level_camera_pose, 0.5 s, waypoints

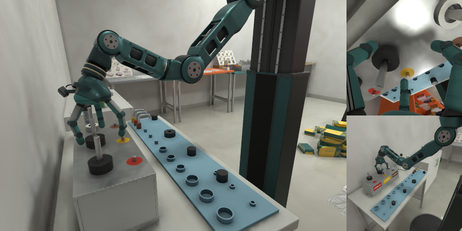R -215 216 533, 4 100 4, 66 -6 75, 106, tips 0 -61 153, 53 31 153, -53 30 152. Base. Camera 376, -1 31 95, 100 4 0
R446554383504600504566494575106t500500500i500500500m500500500 B500500500

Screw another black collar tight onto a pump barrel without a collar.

R451554382504600504565494576106t500499500
